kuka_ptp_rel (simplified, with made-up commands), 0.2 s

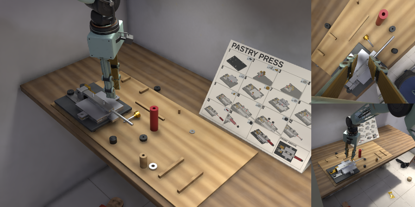R joints 2 54 74 3 48 54, 1006 -19 135, 7 4 -100, -84 -54 -8, 40. Torso joints 153. Base. Camera 382 -864 844, 56 57 -60, 71 -70 0

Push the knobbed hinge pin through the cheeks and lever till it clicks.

PTP_REL {A1 1.65, A2 0.72, A3 -0.62, A4 1.86, A5 -1.84, A6 -16.68}
